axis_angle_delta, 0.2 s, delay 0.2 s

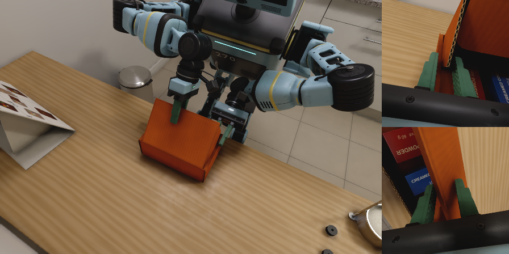R 582 -25 955, 47 0 -88, 88 0 47, 30. L 557 103 895, 97 0 -24, 0 -100 -1, 22. Base. Camera 965 204 1474, -56 -27 -78, -47 88 4

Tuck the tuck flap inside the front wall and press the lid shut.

right position: 0.0 0.0 0.0; rotation: 0.53 -0.20 -0.82 0.1; gripper: 2.9
left position: -1.9 -0.1 0.2; rotation: -0.06 1.00 -0.03 8.7
base: 0.0 0.0 0.0
